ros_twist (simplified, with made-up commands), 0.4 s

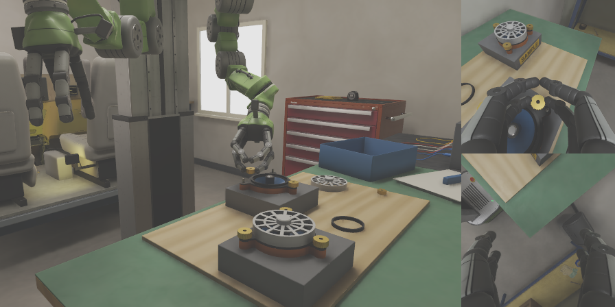R 357 -503 284, 15 2 -99, 78 -61 11, 126, tips 18 -74 147, 18 74 147, -18 74 147, -18 -74 147. L 404 -99 133, 38 -66 -64, -87 -50 0, 0, tips 18 9 143, 18 -6 142, -18 -17 146, -18 18 146. Base. Camera 907 -726 351, -65 72 -23, 74 67 1

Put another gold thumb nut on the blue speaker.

right_twist: {linear: {x: -0.001, y: 0.000, z: 0.000}, angular: {x: 0.00, y: 0.00, z: 0.00}}
right_gripper: {position: 0.126}
right_thumb: {thumb_x: 0.000, thumb_y: 0.000, thumb_z: 0.000}
right_index: {index_x: 0.000, index_y: 0.000, index_z: 0.000}
right_middle: {middle_x: 0.000, middle_y: 0.000, middle_z: 0.000}
right_ring: {ring_x: 0.000, ring_y: 0.000, ring_z: 0.000}
left_twist: {linear: {x: -0.036, y: -0.001, z: -0.024}, angular: {x: 0.00, y: 0.00, z: 0.00}}
left_gripper: {position: 0.000}
left_thumb: {thumb_x: 0.000, thumb_y: 0.000, thumb_z: 0.000}
left_index: {index_x: 0.000, index_y: 0.000, index_z: 0.000}
left_middle: {middle_x: 0.000, middle_y: 0.000, middle_z: 0.000}
left_ring: {ring_x: 0.000, ring_y: 0.000, ring_z: 0.000}
cmd_vel: {linear: {x: 0.000, y: 0.000}, angular: {z: 0.000}}
